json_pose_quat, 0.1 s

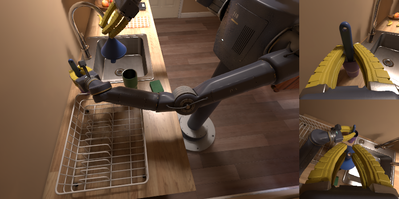R 675 -129 1285, 72 -5 -69, 0 -100 8, 14. L 864 -173 1089, 44 -88 -18, -90 -44 -1, 22. Camera 702 432 1596, -20 -52 -83, -94 35 1
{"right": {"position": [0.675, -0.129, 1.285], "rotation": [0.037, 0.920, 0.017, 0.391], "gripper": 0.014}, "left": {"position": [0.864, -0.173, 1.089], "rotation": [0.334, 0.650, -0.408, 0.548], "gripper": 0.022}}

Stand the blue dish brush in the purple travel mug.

{"right": {"gripper": 0.007}, "left": {"position": [0.864, -0.173, 1.090], "rotation": [0.333, 0.650, -0.409, 0.547], "gripper": 0.051}}
